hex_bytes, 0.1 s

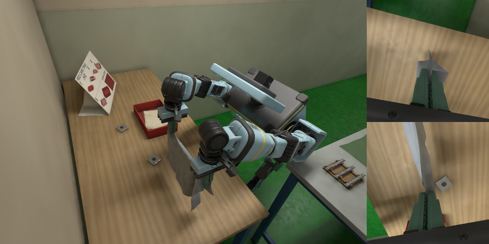R -11 611 690, -1 100 1, -89 0 -45, 3. L 117 613 432, 4 100 -7, -89 1 -46, 3. Base. Camera 1688, 4 63 77, 100 -6 0

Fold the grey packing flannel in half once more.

800800800800800800FF8800800800800800800FFF800800800
